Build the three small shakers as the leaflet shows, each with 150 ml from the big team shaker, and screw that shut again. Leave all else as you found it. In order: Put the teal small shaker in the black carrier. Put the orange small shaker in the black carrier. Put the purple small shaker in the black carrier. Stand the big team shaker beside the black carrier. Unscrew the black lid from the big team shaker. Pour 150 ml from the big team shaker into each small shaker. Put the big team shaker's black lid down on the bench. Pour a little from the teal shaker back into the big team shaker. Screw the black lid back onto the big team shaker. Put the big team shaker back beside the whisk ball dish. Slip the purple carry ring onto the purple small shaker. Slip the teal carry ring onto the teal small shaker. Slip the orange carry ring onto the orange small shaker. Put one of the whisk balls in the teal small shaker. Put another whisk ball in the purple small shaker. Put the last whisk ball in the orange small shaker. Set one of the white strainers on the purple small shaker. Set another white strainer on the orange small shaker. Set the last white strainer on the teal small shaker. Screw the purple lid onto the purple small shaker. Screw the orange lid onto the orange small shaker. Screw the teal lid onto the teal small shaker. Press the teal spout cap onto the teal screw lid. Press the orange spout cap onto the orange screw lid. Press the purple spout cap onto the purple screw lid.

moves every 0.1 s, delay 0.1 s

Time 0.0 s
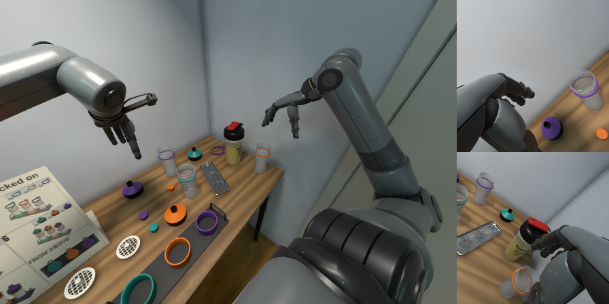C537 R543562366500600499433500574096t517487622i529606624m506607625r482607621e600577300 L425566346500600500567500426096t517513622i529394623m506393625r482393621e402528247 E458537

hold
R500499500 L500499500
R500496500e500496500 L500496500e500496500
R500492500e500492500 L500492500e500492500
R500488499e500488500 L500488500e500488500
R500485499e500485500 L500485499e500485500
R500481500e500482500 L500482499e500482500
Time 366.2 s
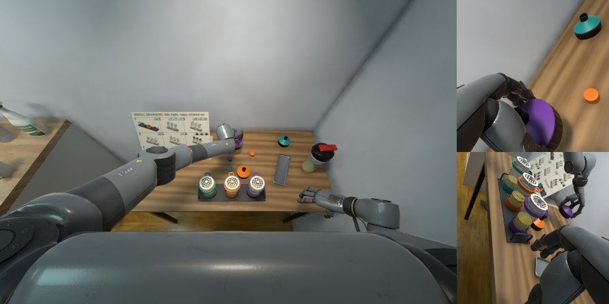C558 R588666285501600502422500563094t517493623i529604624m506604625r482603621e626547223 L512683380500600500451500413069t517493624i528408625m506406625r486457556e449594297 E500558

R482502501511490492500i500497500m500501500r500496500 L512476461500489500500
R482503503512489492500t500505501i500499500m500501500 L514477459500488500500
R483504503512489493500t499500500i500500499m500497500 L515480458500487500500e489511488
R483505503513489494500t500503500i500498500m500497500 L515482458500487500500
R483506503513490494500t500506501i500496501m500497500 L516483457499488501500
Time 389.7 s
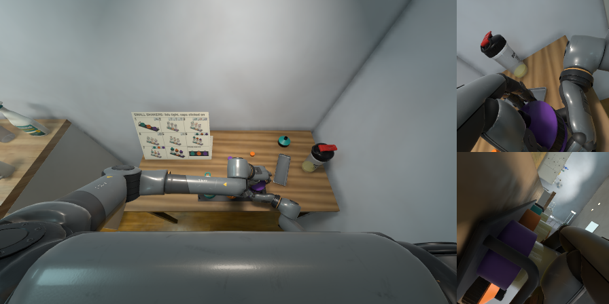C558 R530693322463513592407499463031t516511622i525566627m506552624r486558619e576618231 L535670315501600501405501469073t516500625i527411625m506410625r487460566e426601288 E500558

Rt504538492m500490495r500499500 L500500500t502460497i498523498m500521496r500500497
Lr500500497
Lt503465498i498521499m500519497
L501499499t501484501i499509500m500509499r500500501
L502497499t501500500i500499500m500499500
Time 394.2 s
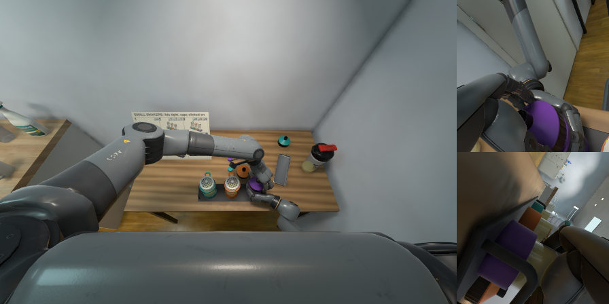C558 R530694323467514593406498467031t517512622i525566627m506552624r486558620e575618230 L535670315500600502425499567069t521497624i527411625m506412625r486457556e445580307 E500558

hold
Rt502522498i498480495m500495498 Lt495475498i500511500m500513498
Rt500502500i500498500m500499500r500499500 Lt499498500i500501500m500501500
Rt500499500i500501500m500501500r500501500 Lt500501500i500499500m500499500
Rm500501499r500502500 Lt499501500i500499500m500499500
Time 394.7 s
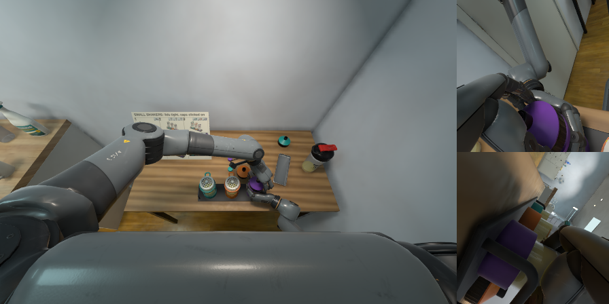C558 R530693323466514593406498466034t517510623i525568627m506553624r486558620e575618230 L535670315501600502425499567070t521498624i527411625m506411625r486457556e445580307 E500558

Rt500499499i500499499m500501499r500503500 Lt499501500i500498500m500498500
Rt500498499i500500499m500502499r500503500 Lt499501500i500497500m500497500
Rt499494500i501506498m500511500r499511501 Lt498507500i501492500m500491500r500501503
Rt499489501i502517497m500522500r499515501 Lt497507500m500491500r500501505
Rt499487501i502519498m500524501r498519501 Lt497504500m500494500r500501505
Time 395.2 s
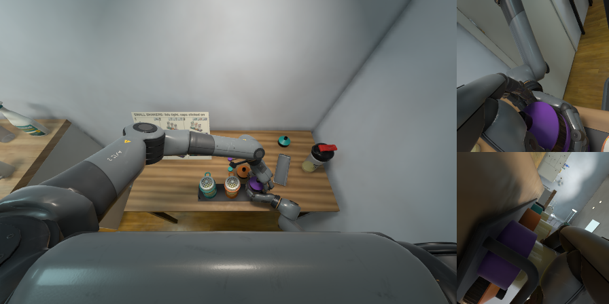C558 R530694322465514593407499464042t517506622i526571626m506558623r486564620e575618231 L535670315501600501427499568080t521503624i528405625m506406625r486457557e446580307 E500558

Rt500487500i502517499m500523501r498521500 Lr500501505
Rt500490499i501512500m500521500r498518500 Lr500501505
Rt500496500m500514500r499512500 Lt499499500r500501504
Rt500500501i500502501 Lr500501503
hold
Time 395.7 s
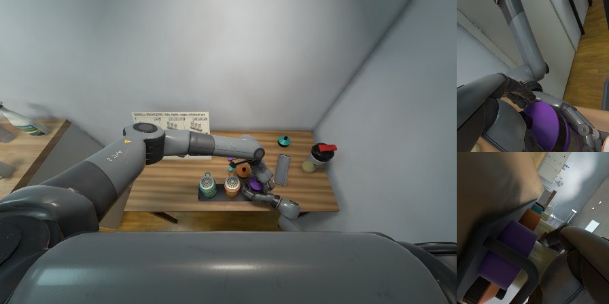C558 R530693322464514592407499464089t516489622i528595624m506593625r483593621e575618231 L535670315501600501427499568089t518506624i528401625m506400625r487459565e446580307 E500558

Rt501503501r500501500
hold
hold
hold
L500497500
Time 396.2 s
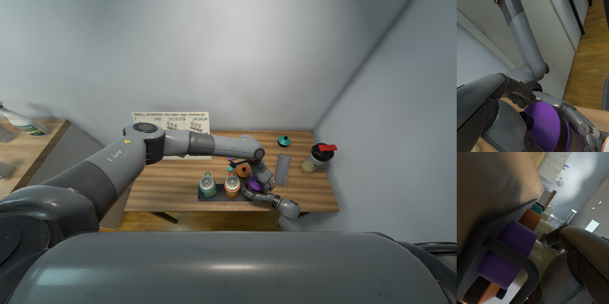C558 R530693322464514592407499464087t517491623i528595625m506595625r483595621e575618231 L535670315501600501427499568089t517506624i528401625m506400625r487460567e446580307 E500558

Rt500501500 L500492500
R500500499 L499486500
L499480500
R500499499t500499500 L500476500e493484507
R500499499t499500500 L500475500500500500500
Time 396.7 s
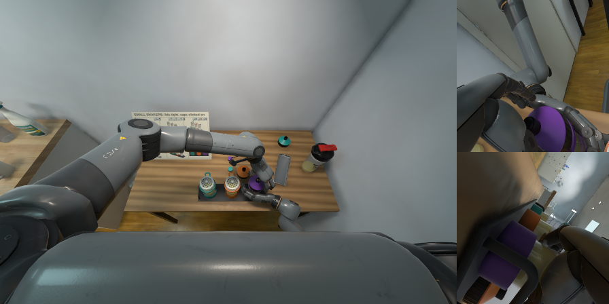C558 R530694322464514592407499464086t517492623i528595625m506595625r483595621e575618231 L535664315501600502427499568089t517506624i528401625m506400625r487460567e443577309 E500558

R502499497t500501500 L500479500
R503499494t500502501 L500489499
R504498488t500502500
R507496480t500503500
R510495473t500504500
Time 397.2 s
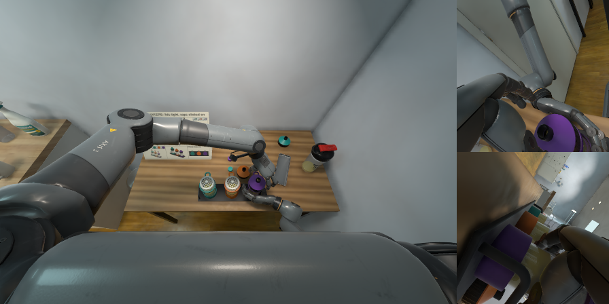C558 R531693319464514592407499464085t517493624i528595625m506595625r483595621e577617228 L535656315501600502427499568089t517506624i528401625m506400625r487460567e441572311 E500558

R513494467t500503500
R513493466
R512494468 L500500500
R510495473
R508496479
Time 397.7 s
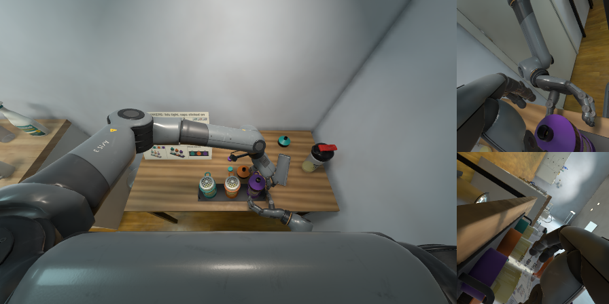C558 R537690303464514592407499464081t517498624i528595625m506595625r483595621e581612214 L535656315501600502427499568089t517506624i528401625m506400625r487460567e441572311 E500558

R505497487
hold
R500500499
R500500500
hold
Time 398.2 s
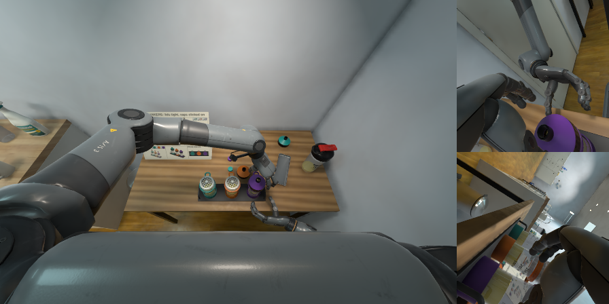C558 R540689296464514592407499464081t517498624i528595625m506595625r483595621e583610209 L535656315501600502427499568089t517506624i528401625m506400625r487460567e441572311 E500558

R502499498498501499500 L499500503500498500500t500505499i501495500m500495500
R507497493494503498500 L496501509500494500500t500506499i501494499m500494500
R513495488490505497500 L493502515500490500500
R516494484486507495500 L492502518500486500500
R517495483485507495500 L491503521500484500500
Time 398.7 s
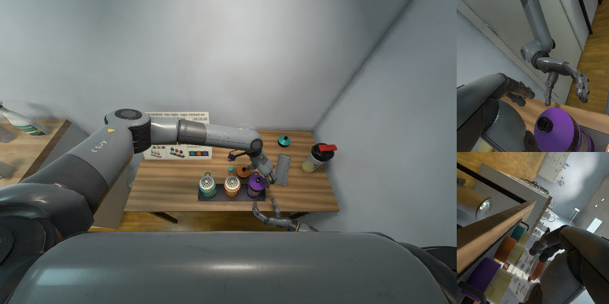C558 R543688293469523592405498468081t517498624i528595625m506595625r483595621e585606203 L533656319500600502421499562096t517511622i529395624m506395625r487460567e439572311 E500558

R519495483484507496500 L490504522500485500500t500501500e490497500
R519496483484507496500 L490506523500485500500e492497500
R519497484484508497500 L491509523500484500500
R519497484484508497500 L490513522500484500500
R518498483484507498500 L490513522500484500500
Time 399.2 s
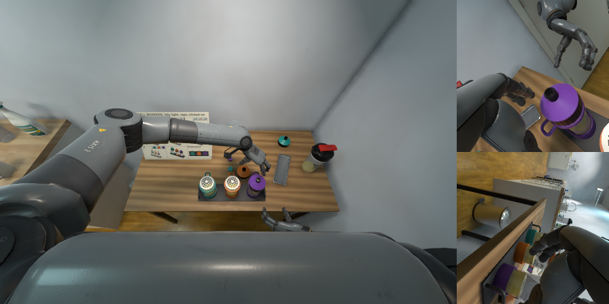C558 R554687284484552584402499482081t517498624i528595625m506595625r483595621e593593193 L528660331500600501407499536096t517512622i529395624m506394625r487460567e434571310 E500558

R518499483484507498500 L491513522500484500500
R519500484483507498500 L491515522500484500500
R519501485483507499500 L492514520500486500500
R519502485484508500500 L494511516500489500500e502501500
R519503485484508500500 L496507510501493500500
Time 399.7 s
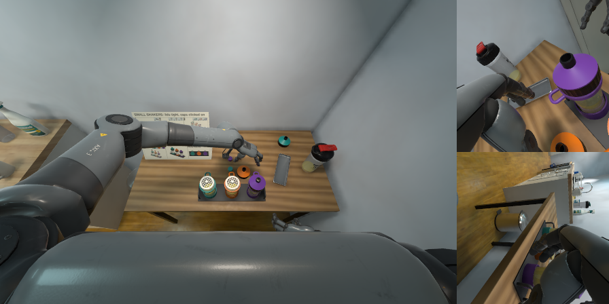C558 R566687273498579562400499498081t517498624i528595625m506595625r483595621e606579194 L523668344499600500400499505096t517512622i529395624m506394625r487460567e433574309 E500558

R519504484483507501500 L498502504
R519504485483507501500 L499500501
R519505485483507501500
R519506485484507502500
R520507486484507503500
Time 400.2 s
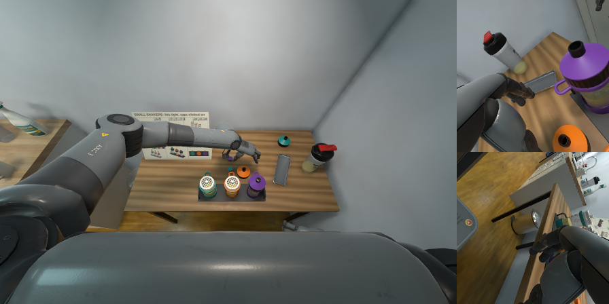C558 R575690264503593537401499511081t517498624i528595625m506595625r483595621e615572202 L522669346500600501400500501096t517512622i529395624m506394625r487460567e433574309 E500558

R520508485483507503500
R519509485483507503500
R518509486485507503500
R514507489489505503500
R509504493492503502500
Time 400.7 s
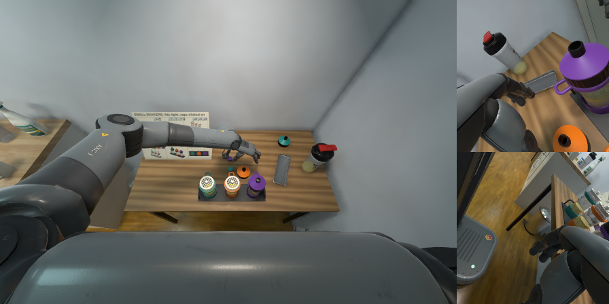C558 R586695255500600507403499525081t517498624i528595625m506595625r483595621e621569213 L522669345500600501400500501096t517512622i529395624m506394625r487460567e433574309 E500558

R504502497
hold
hold
hold
R500501500 L500502500
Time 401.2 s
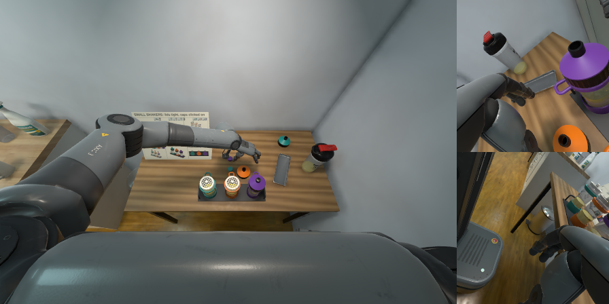C558 R588696253499600500404499528081t517498624i528595625m506595625r483595621e622569216 L522669345500600501400500501096t517512622i529395624m506394625r487460567e433574309 E500558

R500507500e500507499 L500507500e499508500
R500515500e500515499 L500515499e499516500
R499522500e500522500 L500522500e500522499
R500526500e499526500 L500526500e502525498
R500525500e499525500 L500525500e501524499
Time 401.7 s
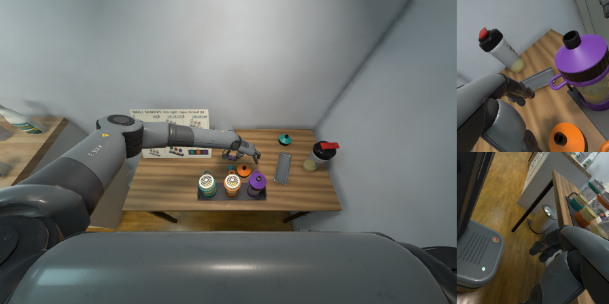C558 R588697253499600500404499528081t517498624i528595625m506595625r483595621e621570216 L522669345500600501400499501096t517512622i529395624m506394625r487460567e433575309 E500558

R500522500e500522500 L499522500e500522500
R500521500e500521500 L499521500e500521500
R500519500e500519500 L499520500e500520500
R500516500e501516500 L500516500e499517501
R500510500e502510500 L500509500e497512502
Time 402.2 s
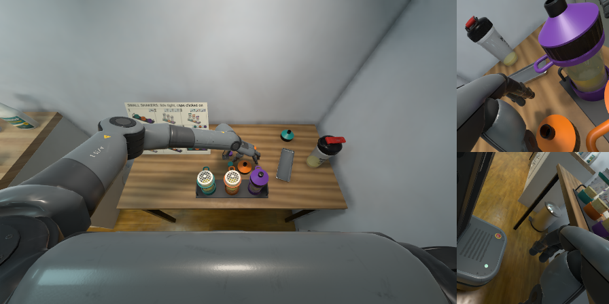C558 R588698253499600500404499528081t517498624i528595625m506595625r483595621e621571216 L522671345500600501400500501096t517512622i529395624m506394625r487460567e434576308 E500558

Le497505501
L500500500
hold
hold
hold
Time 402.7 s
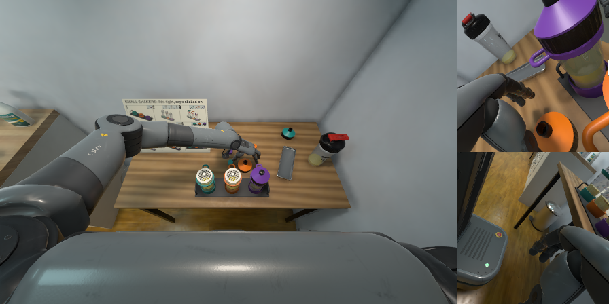C558 R588696253499600500404499528081t517498624i528595625m506595625r483595621e622569216 L522669345500600501400500501096t517512622i529395624m506394625r487460567e433574309 E500558

L500511499
L501522498
L501526498
L500525499
R500500500 L499521500
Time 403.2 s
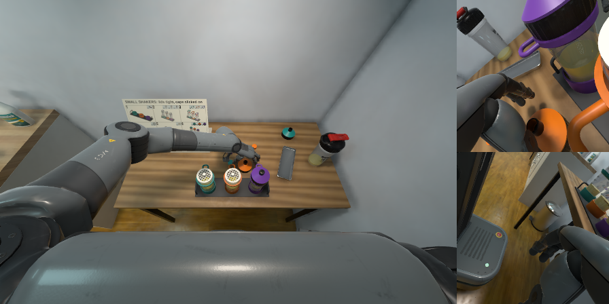C558 R588696253499600500404499528081t517498624i528595625m506595625r483595621e622569216 L523676345500600500400500501096t517512622i529395624m506394625r487460567e436580307 E500558

L500515500
L500508500
hold
hold
hold
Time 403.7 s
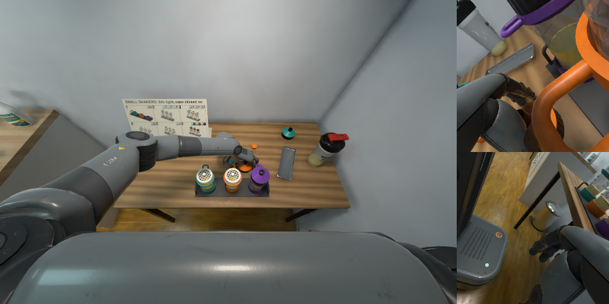C558 R588696253499600500404499528081t517498624i528595625m506595625r483595621e622569216 L523683345500600500400500501096t517512622i529395624m506394625r487460567e439585304 E500558

Lt500495502i500505501m500505500
Lt500489502i499510501m500510500
Li499512500m500511499
Lt500489500i499511500m500511500
Lt500490500i499511500m500512500
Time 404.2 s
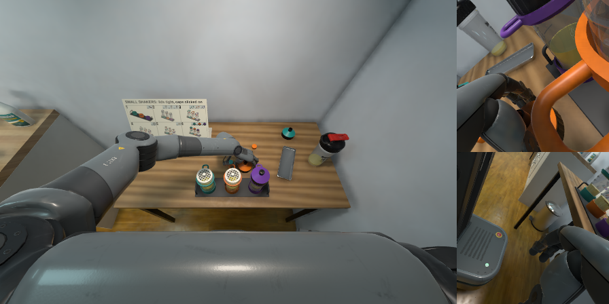C558 R588696253499600500404499528081t517498624i528595625m506595625r483595621e622569216 L523683345500600501400500501082t517503624i528405625m506404625r487460567e439585304 E500558

Lt500491499i500505500m500506500
Lt500495501i500502500m500501500
Lt501482501i500506500m500506499r500500498
Lt501470499i499513500m500513498r500500497
Lt502467498i499516500m500516498
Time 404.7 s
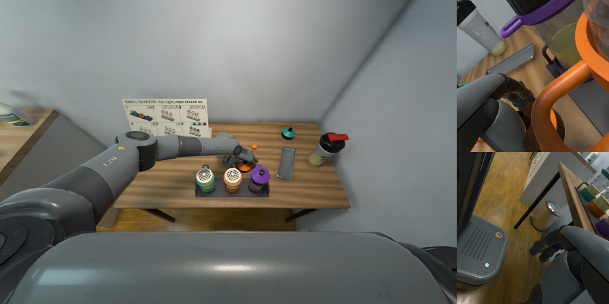C558 R588696253499600500404499528081t517498624i528595625m506595625r483595621e622569216 L523683345500600501400500501071t517498624i527411625m506409625r487460566e439585304 E500558

Lt502467497i499517500m500517498r500500497
Lr500500497
Li499517499r500500497
Lr500500497
hold
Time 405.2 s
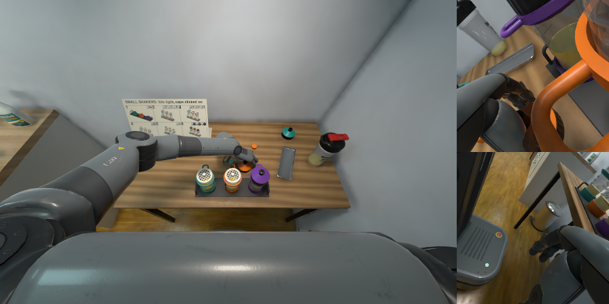C558 R588696253499600500404499528081t517498624i528595625m506595625r483595621e622569216 L523683345500600501400500501069t516496624i527411625m506410625r487460561e439585304 E500558

R500498500 L500498500r500499497e502496502
R500492500e500492500 L500492500e502490501
R500484500e500484500 L500484500e501484500
R500477500e500477500 L500477500r500499499e499478501
R500473499e501473499 L500473499e497475502
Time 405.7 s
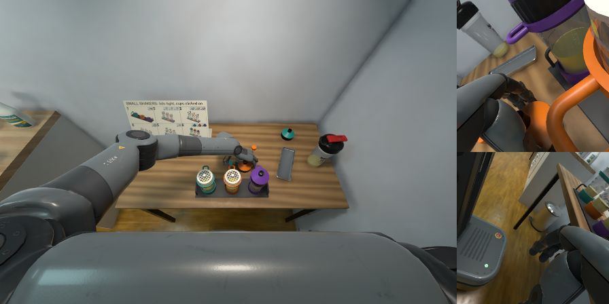C558 R588696253499600500404499528081t517498624i528595625m506595625r483595621e622569216 L523683345500600501400500501069t516497624i527412625m506410625r487459558e439584305 E500558

R500474500e501474500 L499474500e497476502
R500478501e500478500 L499478500e499478501
R500481500e500481500 L500481500e500480500
R500482500e500481500 L500482500e501482499
R500484500e499484500 L500484500e503483498
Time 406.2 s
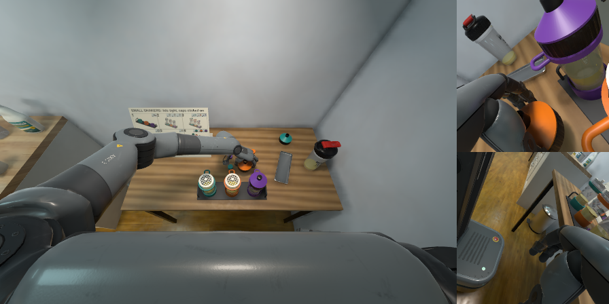C558 R588694253499600500404499528081t517498624i528595625m506595625r483595621e622567216 L523681345500600501400500501069t516497624i527412625m506410625r487458557e439583305 E500558

R499491500e498491500 L500491500e504489498
L500497499e502496499
hold
hold
hold
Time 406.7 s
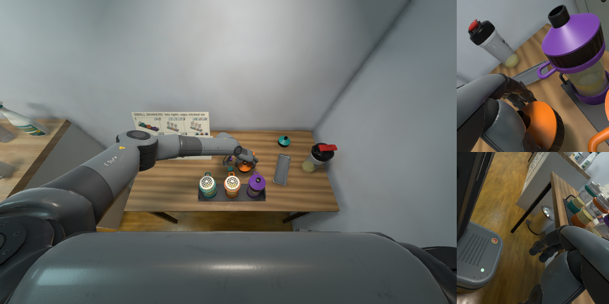C558 R588696253499600500404499528081t517498624i528595625m506595625r483595621e622569216 L523683345500600501400500501069t516497624i527412625m506410625r487458557e440584305 E500558

R498499499501500500500t500499500i500501500m500501500r500502500 L499498499500499500500
R488496499505498499500t500497500i500503500m500503500r500503500 L496489494500496500500
R477493500509496497500 L491479488500492500500t504468497r500499499
R470491501511495497500 L487472482500489500500
R467490502513494497500 L487470477499488499500
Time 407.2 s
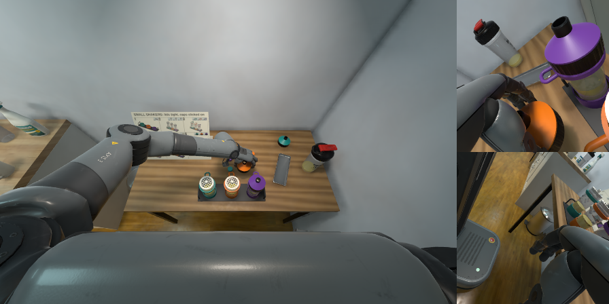C558 R581694253501600509403499524087t517495624i528598625m506598625r483598621e619568210 L520677341499600501400499492069t517497624i527412625m506410625r486457557e429576307 E500558

R464490503515493497500 L487469475499486499500
R463491505516493497500 L485468475500485500500
R463492507517493497500 L484472475500484500500
R464492508517492498500 L484480474500483500500
R465493509517492498500 L483488474500483500500
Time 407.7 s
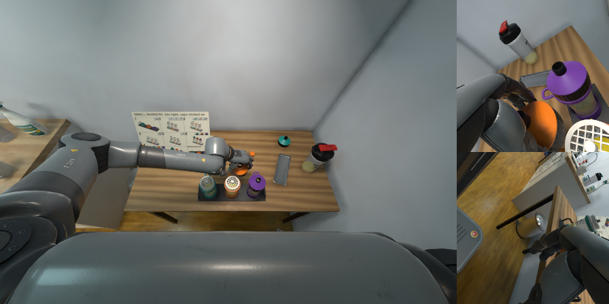C558 R564690257503594534401499512087t517495624i528598625m506598625r483598621e612572198 L513662329500600500405500469069t518497624i527412625m506410625r486457556e411580297 E500558

R466495511517493499500 L483494475500484500500
R467497513516493500500 L485499478500486501500t501467497
R468497515516492500500 L489504483500488501500
R468498517517492501500 L494505490500481500500
R470499518517492501500 L498503496500466500500
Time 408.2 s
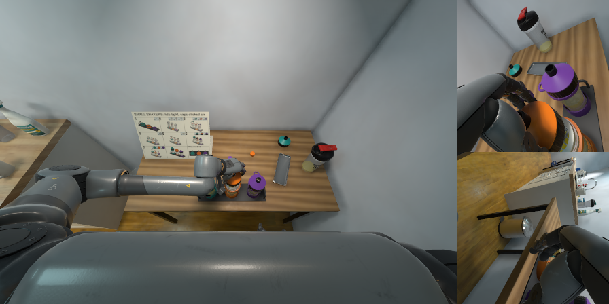C558 R545686265498578562400500497087t517495624i528598625m506598625r483598621e597582187 L505659317500600500418500443069t517497624i527412625m506410625r486457556e400590281 E500558

R471500520516492502500 L500501499500455501500e523541467
R473501521516492502500 L501500500501452501500
R474503523516492503500 L501500500501452501500e540535475
R474503525516493503500 L501501500500452501500
R475504527516493504500 L501501500500458501500
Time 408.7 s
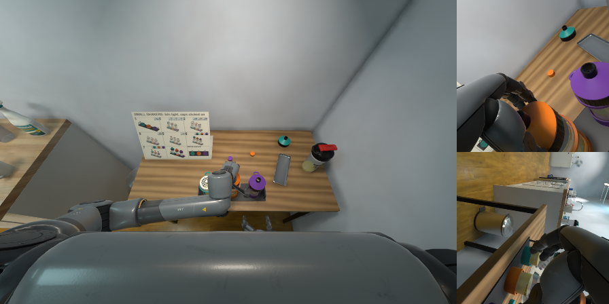C558 R529686277485554583402500482087t517495624i528598625m506598625r483598621e582595187 L504660316501600500482500402069t517497624i527412625m506410625r486457556e413609265 E500558

R476505529516492504500 L500500500501466501500
R477506531516492504500 L500500500501479501500e524508495
R478507532516492505500 L500501500500491501500
R481507529513493505500 L500501500
R486505523509495503500
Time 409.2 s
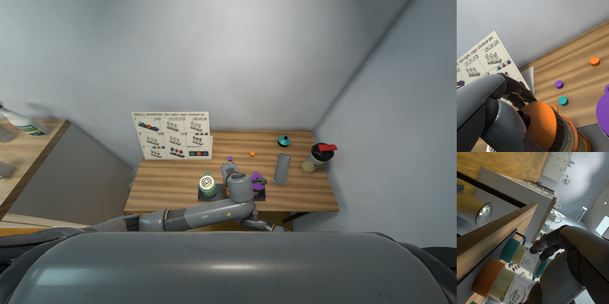C558 R515688293469524592405500468087t517495624i528598625m506598625r483598621e571610201 L504660316500600501534501406069t517497624i527412625m506410625r486457556e428617259 E500558

R492503513506497502500
R497501504
R500500500
hold
Lt503468497
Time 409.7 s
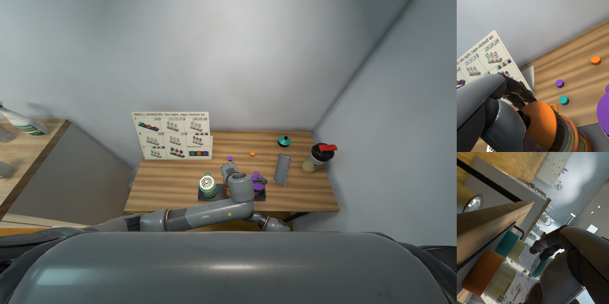C558 R511689300464513592407500463087t517495624i528598625m506598625r483598621e569614209 L504660316500600500534500406069t517497624i527412625m506410625r486457556e428617259 E500558

R497501505
R494502511
R490503518
R487503523
R487504526
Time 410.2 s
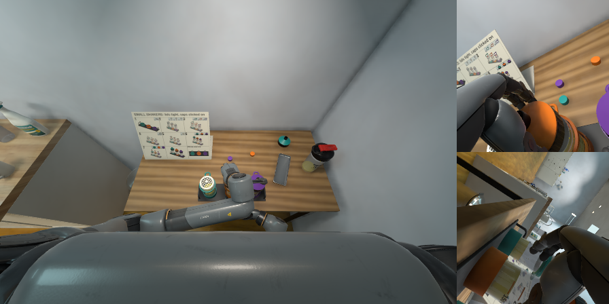C558 R508690304464513592407500463087t517495624i528598625m506598625r483598621e567616213 L505660316500600500534500406069t517497624i527412625m506410625r486457556e429617259 E500558

R488505526
R489505525
R490505524
R492505520
R494503516
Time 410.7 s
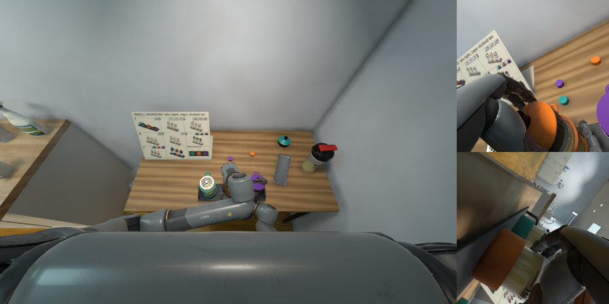C558 R502692318464513592407500463087t517495624i528598625m506598625r483598621e562620226 L505660316500600500534500406069t517497624i527412625m506410625r486457556e429617258 E500558

R496502510
hold
hold
Ri500501500m500499500
Ri500496500m500494500r500495500
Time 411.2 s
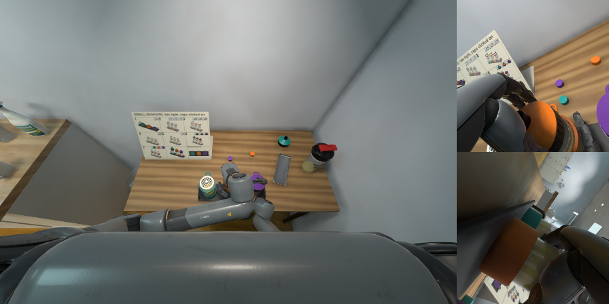C558 R500693323464514592407500463087t517495624i528598625m506598625r483598621e560621231 L505660316500600500534500406069t517497624i527412625m506410625r486457556e429617258 E500558

Ri499490500m500488500r501489500
Ri499490499m500488500r501489500
Ri499491499m500488500r501489500
Ri499490500m500488500r501488500
Ri499488500m500488500r501488500
